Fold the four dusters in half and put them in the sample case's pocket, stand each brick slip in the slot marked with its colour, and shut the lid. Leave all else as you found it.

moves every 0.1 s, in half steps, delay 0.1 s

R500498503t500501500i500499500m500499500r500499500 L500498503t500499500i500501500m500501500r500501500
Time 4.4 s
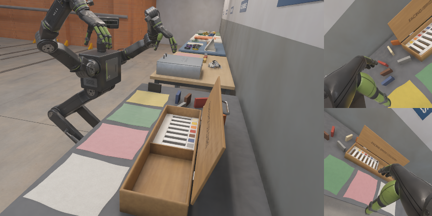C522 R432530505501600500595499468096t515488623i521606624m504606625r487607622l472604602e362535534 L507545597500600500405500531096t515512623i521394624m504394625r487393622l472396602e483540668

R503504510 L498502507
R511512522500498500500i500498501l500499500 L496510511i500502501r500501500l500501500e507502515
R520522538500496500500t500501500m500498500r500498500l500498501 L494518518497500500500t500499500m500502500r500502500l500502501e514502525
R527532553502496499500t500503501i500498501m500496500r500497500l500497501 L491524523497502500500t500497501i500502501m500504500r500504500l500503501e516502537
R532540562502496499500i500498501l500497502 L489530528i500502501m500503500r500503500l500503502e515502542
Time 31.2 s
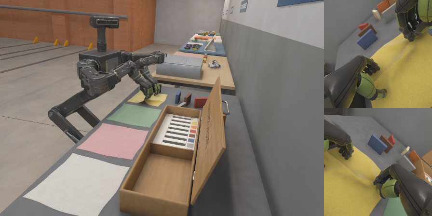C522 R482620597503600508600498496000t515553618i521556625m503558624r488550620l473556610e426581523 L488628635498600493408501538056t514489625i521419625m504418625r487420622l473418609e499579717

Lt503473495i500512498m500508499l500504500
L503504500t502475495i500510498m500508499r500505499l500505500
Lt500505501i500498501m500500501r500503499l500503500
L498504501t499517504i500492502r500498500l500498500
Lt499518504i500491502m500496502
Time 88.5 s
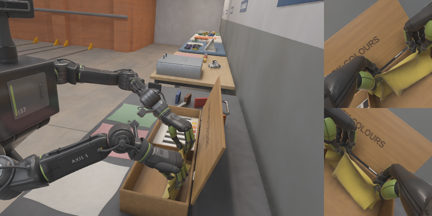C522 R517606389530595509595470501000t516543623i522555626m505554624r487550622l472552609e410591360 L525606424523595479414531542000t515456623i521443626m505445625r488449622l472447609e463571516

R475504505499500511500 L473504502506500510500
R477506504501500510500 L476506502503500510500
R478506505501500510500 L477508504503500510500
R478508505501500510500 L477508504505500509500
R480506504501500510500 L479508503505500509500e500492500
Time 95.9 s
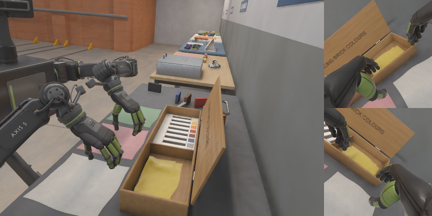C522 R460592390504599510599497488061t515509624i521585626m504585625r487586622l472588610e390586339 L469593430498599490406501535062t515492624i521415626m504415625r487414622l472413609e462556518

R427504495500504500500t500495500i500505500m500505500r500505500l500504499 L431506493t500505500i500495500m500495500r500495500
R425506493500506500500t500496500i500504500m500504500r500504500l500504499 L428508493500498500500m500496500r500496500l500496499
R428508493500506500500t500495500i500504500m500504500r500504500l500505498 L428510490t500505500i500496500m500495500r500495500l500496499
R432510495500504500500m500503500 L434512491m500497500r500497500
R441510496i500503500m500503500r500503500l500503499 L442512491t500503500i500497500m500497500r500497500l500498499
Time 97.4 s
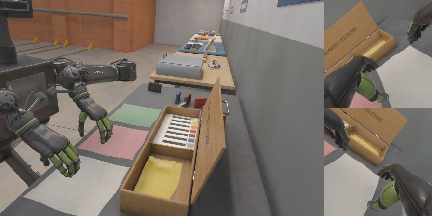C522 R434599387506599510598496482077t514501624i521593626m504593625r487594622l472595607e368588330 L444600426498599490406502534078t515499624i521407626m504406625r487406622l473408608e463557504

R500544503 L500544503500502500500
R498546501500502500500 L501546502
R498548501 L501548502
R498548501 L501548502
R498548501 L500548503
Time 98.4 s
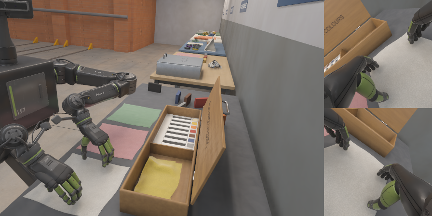C522 R434623386504599509598497481077t514501624i521593626m504593625r487594622l472595607e357597331 L445625426498599490407502536078t515499624i521407626m504406625r487406622l473408608e463572505

R500508503
hold
R498498501
L498498504
hold
R498500504 L500502503
R498504504 L498506501
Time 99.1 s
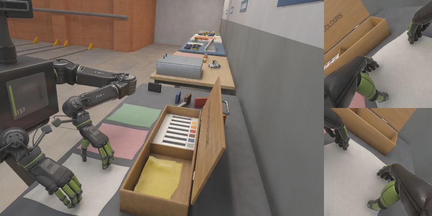C522 R434625386504599510598498481077t514501624i521593626m504593625r487594622l472595607e356597332 L445626426498599490407502536078t515499624i521407626m504406625r487406622l473408608e463573505

R500506503 L498508501
R500508503 L498506501
R500508503 L498506501
R497508503 L498506501
R497508503t501499500 L500508500
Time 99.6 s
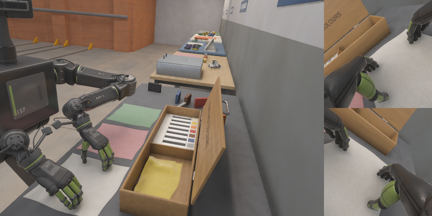C522 R434627387505599509598497480077t514501624i521593626m503593625r487594622l472595607e356598332 L445628426498599489407502536078t514500624i521407626m504406625r487406622l473408608e463574505

Rm501501500 L498510501t501500500
L498508501
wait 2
R498506504 L498506504t502499501
Rm501500501
Rt501498500 Lt502499501
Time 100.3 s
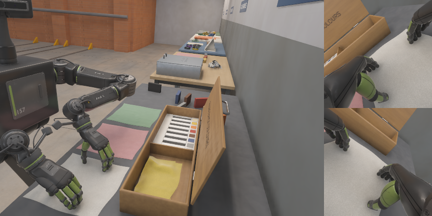C522 R434627387505599509598497480077t515501624i521593626m504593625r487594622l472595607e356598332 L445628426497599490407501536078t514500624i521407626m504406625r487406622l473408608e463574505

hold
Lt503499500
Rm500501501 L498508501t501498500i499501500m500501500r500506500l500502501
Lt501493500i499504500m500503500
Lt501489501i500506500m500504500
Rt502498501 Lt501491501i500504500r500502500l500501500
Lt501493500r500502500l500502500
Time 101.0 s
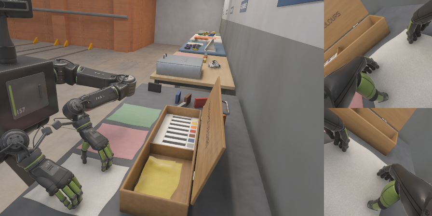C522 R434627387505599509598496480077t514501624i521593626m504593625r487594622l472595607e356598332 L445628426497599490407501536074t514499624i521411626m504407625r487412622l473410609e463574505

Rt502497500 Lt502495500r500502500
Rt501498500r500495500l500496501 Lt502496500i500499500r500502500
R498508504500500500500t501505500i500497500m500498500 Lr500502500l500501500
R497508503499500498500t501513501i499494501m500497500l500497501 Lt501496501r500502500
Rt501516500i499492500m500496499 Ll500501500
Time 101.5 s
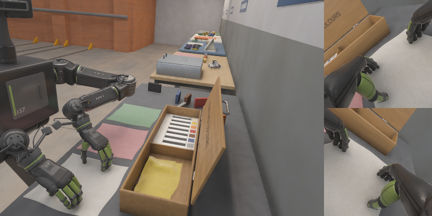C522 R434627387505599509598496480074t514502625i521591626m504592626r487589622l473591608e356598332 L445628426497599490407501536074t514499624i521411626m504409625r487415622l473413609e463574505

Rt501513500i500495500r500499500l500499501 L500506503t501497501
R503506500500500497500t501515500i500496500m500496500r500498500
Rt501514499i500497500m500496500r500496500l500496501 L501508502t501498500i500499500r500497500l500498500
R503504500t502516499i500496500m500496500r500496500l500496500 Li500501500r500499500l499500500
Rt502515499m500497500l500496500 Lt502490500i500505500m500503500r500501500l500501500
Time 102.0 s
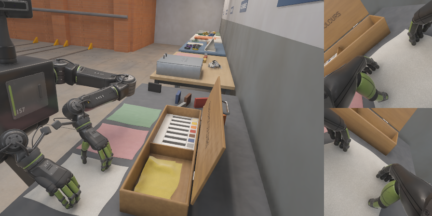C522 R433627387505599510598497481064t514507625i521584626m504587625r487586622l473588609e355598332 L445628426497599490407501536074t514499624i521411626m504410625r487414622l473412609e463574505

Rt501515499i500495499m500495500r500495500l500496500 Lt502483500i500509500m500505500
Rt501511499m500495500r500494500l500495500 L500506503499500498500t502480500i500509500m500506500r500502500l500501500
R504506499t501509499i500498499 Lt502479500i500507500m500508500r500503500l500502500
R504506499499500496500t501503500i500502500m501500500r501500500l500501500 L504508502t502480499i500506499m500508500r500505500l500504500
Rt501500500m500501500r500502500 Lt502480498i500506499m500506499r500506500l500505500
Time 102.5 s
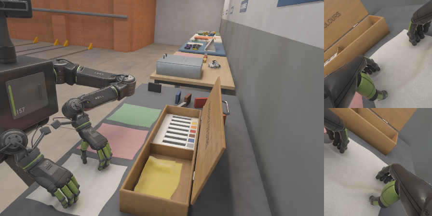C522 R433627387506599509598496481052t515513624i521578625m504581625r487579622l473581609e355598332 L444628426497599489407501537059t514493625i521422626m504416625r487417622l472415609e463574505

Rt500499500i500503500r500503500 Lt502480498i500506499m500505499r500505500l500505500
Rt500504500i500498500m500499500r500495500l500494500 L508506501499498496500t502480498i500506500m500506500r500506500l500506500
Rt500510500i500495500m500498500r500494500l500493500 Lt501483498m500505500r500506500l500506500
R501508502t500515499i500492500m500496500 Lt501484498i500505499m500506500r500506500l500506500
Rt501519497i500492499m500496499 Lt500490499i500503500m500505500r500506500l500506500
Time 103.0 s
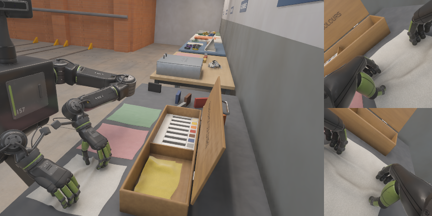C522 R433627387507599509598495481051t515512624i521576625m504580625r488576622l472578609e355598332 L444628426498599489407502536035t515478623i521431625m504425624r488427622l472425609e463575505

R503506500t501517498r500498500l500498500 L506506500t500494500r500505500l500505500
R506506500497500497500t501519497i500495499m500496499r500497500l500497500 L506508500t500498500r500504500l500504500
Rt500510499i500496500m500496500r500495500l500496500 Lt500497500i500501500m500502500r500504500l500504500
Rt500512498i500495500m500495500l500496500 L504508502t500497500
Rt499493501i500501501m500497501r500498500l500498500 L504508502500500497500t501493499i500503500m500503500
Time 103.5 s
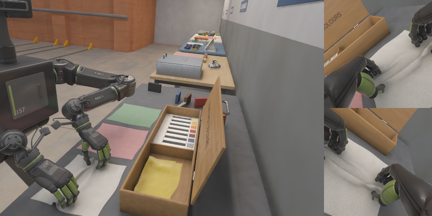C522 R433627387508599509598494481029t516527623i521568624m504573624r488571622l472573609e355598332 L444628426498599489407502536030t515477624i521433625m504430624r488434622l472432609e463575505

Rt499492502m500497501 Lt501488498i500505499m500504500r500501500l500501500
Ri500501501m500497501r500498500l500498500 Lt501485497i500506499m500504500r500501500l500501500
R500506500499500498500t499495502i500501501m500499501r500497500l500497500 L504506502t501484497i500506499m500504500r500502500l500502500
R498508501t500503500i500497500r500495500l500495500 Lt501484496m500503499r500503500l500503500
R497508503500500500500t500511498i500493498m500498499r500495500l500496500 L501504502499500498500t500494499i500503500m500503500r500504500l500504500
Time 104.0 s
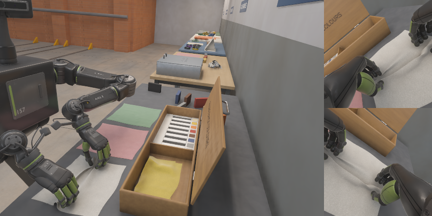C522 R434627387509599508598493481029t516526624i521570626m504570625r488569622l472570609e355598332 L445629426499599489407503536012t516464621i521440624m504435624r488436622l472434609e463575504

Rt500515496i500490497m500495498l500496500 Lt500501501i500501500r500504500l500504500
Lt499505502i500499501m500501501l500503500
Rr500499500 Lt499506502r500504500l500503500
Rt500504500i500499501r500498500l500498500 Lt499505502
Rt500497502i500501501m500500501 Lt499505502m500500501r500503500l500502500
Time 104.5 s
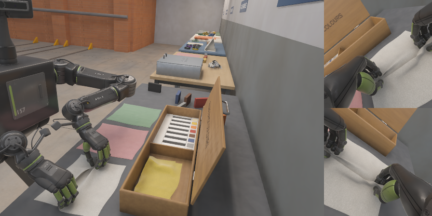C522 R434627387509599508598493481007t516540621i521560624m504565623r488563621l472565609e354598332 L445629425500599488407504536011t516465622i521440625m504438624r487440622l472440609e463575505

Rt499494503m500501502r500498500l500498500 Lr500503499
Rt499494502i500501501m500500502r500497500l500497500 Li500499501
Rt499493502i500501501 Lr500503499l500501500
Ri500501501 Lt499505501
Rt499494502r500499500l501499500 Li500501500m500500501
Rt499494502r500499500
hold
Rl500499500
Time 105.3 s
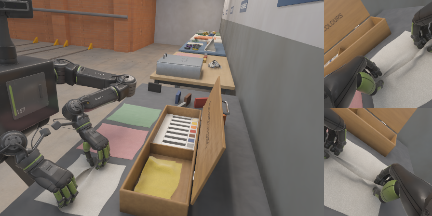C522 R434627387510599508598492481011t516537622i521562625m504564624r488559621l473561609e354598332 L445628426500599488407504536012t515466623i521440625m504438625r487444621l472441609e463575505

Ll501501500
Rt499493502
hold
R497500503t499492502i500502500m500502501r500501500l500502500 L495500504t500504502i500499500r500499501l500498500
R497494503t499491502i500504500m500503501r500505500l500506500 L495494504t500505502i500496500m500497501r500494501l499493500
R498494501t499487502i500508501m500507501r500509500l500508500 L500494503t500506501i500493500m500495500r500491500l500492500
R503496500501500502500t500492501i500505500m500503500r500508500l500508500 L503496500501498502500t500503500i500496500m500497500r500492500l500492500
R507498499t500488500i500508500m500507500r500510500l500510500 L504496502t500505500i500494500m500494500r500491500l500491500
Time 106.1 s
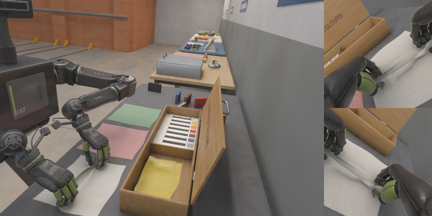C522 R434627387509599508598493481022t515529624i521566625m504567625r488563621l472566609e354598332 L445628426500599489407504536020t515471625i521436625m504436626r487439622l472437609e463574505

R508498501500498503500t500493500i500502500m500501500r500504500l500505500 L504496502t500502500i500497500m500498500r500495500l500495500
R507498499t500487500i500507500m500507500r500508500l500508500 L504498502500498503500t500506500i500494500m500495500r500494500l500493500
R507498499t500491500i500503500m500503500r500504500l500504500 L504500502t500503500i500498500m500498500r500498500l500498500
R506496500500498500500t499488500i500507500m500507500r500508500l500507500 L504498502t500506500i500495500m500495500r500495500l500495500
R506498500501498502500i500504500m500504500r500504500l500504500 L504498502501500502500t500503500i500498500m500497500r500497500l500498500
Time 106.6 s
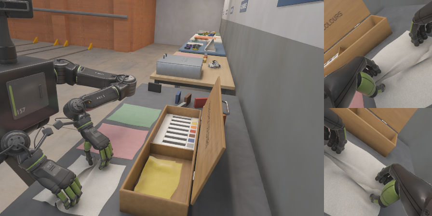C522 R436627386507599509598495482043t515516624i521574625m504574625r488575621l472577610e356598332 L446628426498599489406502535032t515477624i521429625m504430625r487429622l472427609e463574505

R507498499t500493500i500506500m500506500r500506500l500506500 L504498502501498502500t500505500i500495500m500495500r500495500l500495500
R508498501t501500500i500505500m500505500r500504500 L506498500t500502500i500497500m500497500l500497500
R508498501498498501500t500501500i500506500m500506500r500506500l500506500 L506498500500498503500t500505500i500495500m500495500r500495500l500495500
R506498500500498503500 L504498502m500497500r500497500
R503500500 L503500503t500503500
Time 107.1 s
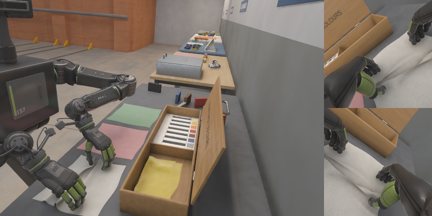C522 R439627385505599509599496483059t515509624i521583625m504583625r488584621l472586610e358599333 L448628425496599490406500533045t515483624i521423625m504423626r487422622l472421609e463574505

R500502500 L500502503
hold
R498502501
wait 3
Rt500501501m499502501
R498504501 L498502501
L498504501
R498506501 L498506501
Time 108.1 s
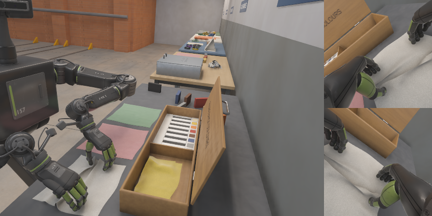C522 R439627385505599510599497483060t515509625i521584625m504584625r487585621l472587610e358599333 L448628425496599490406500533048t515485624i521422625m504422625r487422622l472419609e463574506

Rm500502500
L498506501501500502500
R500508500t501500500 L498508501
hold
Ri500499500m500499500r500494500l500493500
R498506501t500506500i500496500m500498500
Rt500508500i500495500m500497500r500494500 Lt501500500
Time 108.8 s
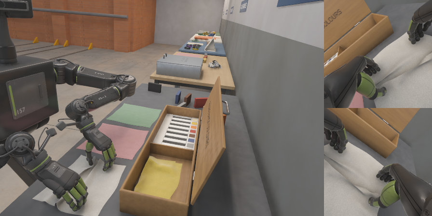C522 R439627385505599510599497483060t515509625i521584625m504584625r488582621l472583610e358599333 L448628425497599490406500533048t515485624i521422625m504422625r487422622l472419609e463575505

Rt500507500 L498506501
Rt500505500i500499500r500498500l500499499
Rt500504500r500498500
Rt500503500l500499500 Lm500500501
Rt500502500i500501500l500499500
R501506502500500503500
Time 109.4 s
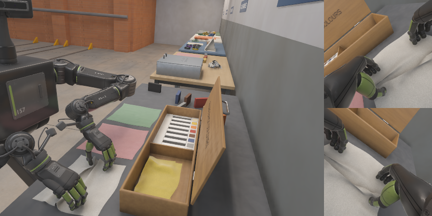C522 R439627385505599510599497483057t515510625i521580625m504583625r488577621l472579609e358599333 L448628425497599490406500533048t515485624i521422625m504422625r487422622l472419609e463575505

R501508502501500504500t500501500 L498508501
R498506501501500504500 Lt501499500
R498506501r500499500
R498508501
Lt501497500i500502500m500501501r500501500l500501500
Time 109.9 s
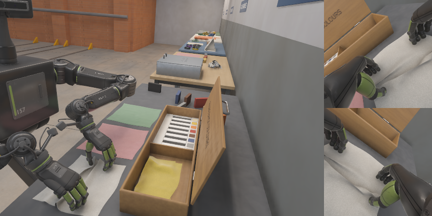C522 R439627385503599510599498483056t515510625i521581625m504582624r488576622l472578609e359599333 L448628425497599490406500533048t515485624i521422625m504422625r487422622l472419609e463575505

R495508504r500501500l500501500 L497506503t501494500i500503500r500506500l500506500
R494508502t500504500i500499500m500498501r500504500l500504500 Lt501488499i500506499m500503500
R493508504t501506500i500497500m500499501r499500500l500499500 L494508502t501482497i500509499m500505499r500505500l500505500
R490510503t501512498i500494499m500497500r500499500 L493508504t501484497i500509499m500507499r500504500l500504500
R490508503t501519498i500490499m500494500r500497500 Lt501489497i500507499m500508499r500504500l500504500
R490508503t501517497i500491499m500492499r500497500l500498500 L491506505t500495499m500509499r500504500l500504500
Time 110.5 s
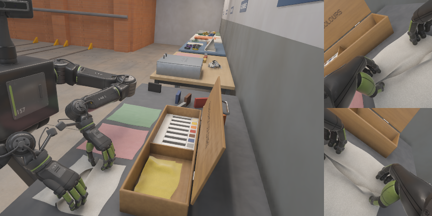C522 R439627385504599510599498483052t515514625i521578625m504584625r487577622l472578609e359599333 L448629425497599490406501533028t516469622i521431625m504422625r487428622l472426609e463575505

R488508505t501512498i500492499m500489499r500495500l500496500 L490508503t500500501m500509500r500504500l500504500
R488508505t500508498i500494499m500487499r500494500l500494500 L490508503
R488508505i500495499m500487499r500495500 L488508505t500500501i500501500m500508500r500503500l500503500
R488508505t500504500i500496500m500488500r500496500l500496500 L488508505i500502500m500509499
R488508505t500503500i500496500m500489500r500496500l500496500 L488508505t500496499i500503500m500511499r500502500l500502500
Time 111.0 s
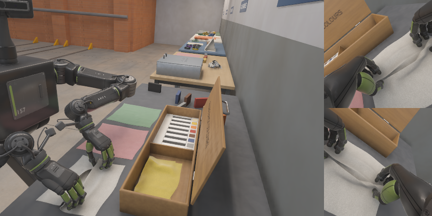C522 R438627386504599510599498483024t516534621i521566624m504580624r487570622l472572609e358599332 L448628425498599490406501533022t516466622i521435624m504423625r487433622l472431609e463575505

R487508503t500503500m500489500 L487508503t500496499i500503500r500502500
R485510505t500504499i500496500m500488499r500496500l500496500 L487508503500500503500t500494498i500504500m500511499l500502500
R485510505t500504499m500488499r500497500 L488508505t500495498r500502500
R485510505i500497499m500488498r500497500l500497500 L488508505t500495498i500503499m501510498r500502500l501503500
R487510506501500504500t500503499i500497499m500488498r500497500l501497500 Lt500498500m501509499r500503500
